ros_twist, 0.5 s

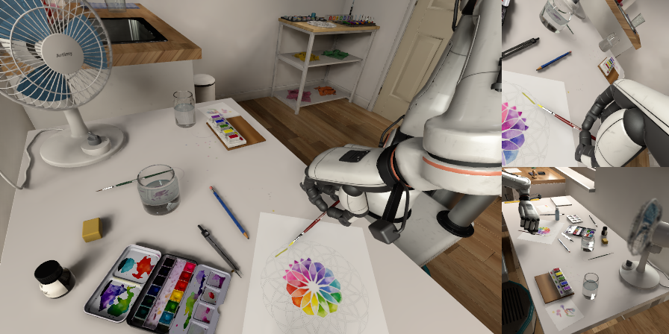R 357 38 48, -23 -5 -97, 19 -98 0, 0, tips 24 56 155, 27 77 156, 9 64 89, -15 61 80, -31 58 73. Base. Camera 686 247 436, -41 -66 -63, -87 48 7

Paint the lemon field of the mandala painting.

twist: {linear: {x: 0.060, y: 0.005, z: -0.008}, angular: {x: 0.00, y: 0.00, z: 0.00}}
gripper: {position: 0.000}
thumb: {thumb_x: 0.000, thumb_y: 0.000, thumb_z: 0.000}
index: {index_x: 0.000, index_y: 0.000, index_z: 0.000}
middle: {middle_x: 0.000, middle_y: 0.000, middle_z: 0.000}
ring: {ring_x: 0.000, ring_y: 0.000, ring_z: 0.000}
little: {little_x: 0.000, little_y: 0.000, little_z: 0.000}
cmd_vel: {linear: {x: 0.000, y: 0.000}, angular: {z: 0.000}}
